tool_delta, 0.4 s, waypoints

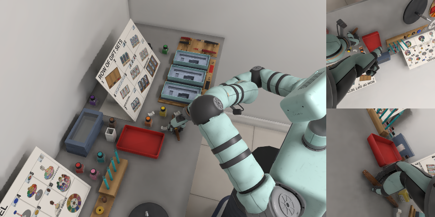R 57 1133 738, -2 100 7, -98 0 -17, 13, tips 13 25 105, 20 50 105, 5 51 105. L 88 825 635, -94 -26 -23, 31 -93 -19, 0, tips 54 -80 66, 19 -41 58, 4 -41 60. Base. Camera 1142, 0 79 61, 100 0 0

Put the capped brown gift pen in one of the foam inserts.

R500500500500500500487t502521493i499492497m500490496 L500500500i500501500m500500500 B500500500
